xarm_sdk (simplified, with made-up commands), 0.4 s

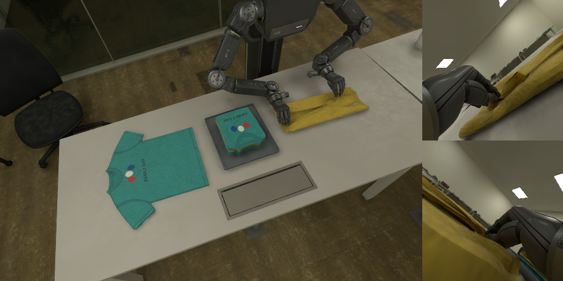R 470 -147 20, 76 -6 -64, 64 -5 77, 0, tips 14 36 104, 19 42 106, 4 41 106, -10 38 102, -24 40 92. L 409 159 26, 70 3 -71, -71 -3 -70, 0, tips 9 -38 104, 18 -39 105, 2 -45 109, -11 -38 102, -23 -40 92. Base. Camera 1068 -637 997, -54 10 -83, 31 94 -10
right.set_servo_cartesian([469.8, -147.1, 20.4, 130.0, 0.1, 85.6])
right.set_gripper_position(0)
right.move_thumb(14.1, 36.2, 104.2)
right.move_index(18.6, 42.4, 105.6)
right.move_middle(3.5, 40.8, 106.1)
right.move_ring(-10.4, 38.4, 102.3)
right.move_little(-23.6, 39.7, 92.1)
left.set_servo_cartesian([408.7, 159.2, 26.0, -135.4, -0.2, -87.5])
left.set_gripper_position(0)
left.move_thumb(9.3, -37.9, 104.1)
left.move_index(17.7, -39.5, 104.6)
left.move_middle(2.2, -45.3, 108.8)
left.move_ring(-10.7, -38.4, 102.2)
left.move_little(-23.5, -40.2, 91.9)
base.move(0.0, 0.0, 0.0)

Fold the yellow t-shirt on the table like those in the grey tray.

right.set_servo_cartesian([472.8, -147.2, 25.1, 132.0, 0.0, 85.6])
right.move_thumb(18.1, 69.6, 83.3)
right.move_index(14.7, 21.0, 94.4)
right.move_middle(4.3, 29.1, 98.8)
right.move_ring(-10.3, 38.7, 102.5)
right.move_little(-23.4, 40.0, 92.1)
left.set_servo_cartesian([414.6, 158.3, 36.4, -137.5, -0.2, -87.1])
left.move_thumb(17.5, -71.7, 83.2)
left.move_index(15.2, -20.0, 94.1)
left.move_middle(4.9, -28.3, 99.1)
left.move_ring(-10.6, -39.1, 102.2)
left.move_little(-23.4, -40.4, 91.9)
